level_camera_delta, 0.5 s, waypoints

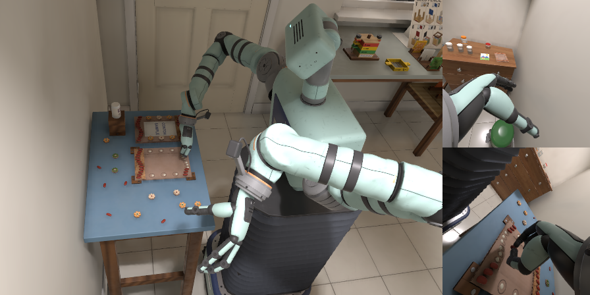R -11 985 929, -20 98 -1, 8 0 -100, 0, tips 14 30 90, 16 46 91, 5 37 53. L 32 544 321, -83 55 -12, -32 -28 91, 81, tips 13 10 103, 18 -89 104, 3 -89 105. Base. Camera 1023, 10 71 70, 99 -13 0

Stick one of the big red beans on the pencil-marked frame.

R508512509502496478501t501505498i501495497m500500500 L500500500 B500500500
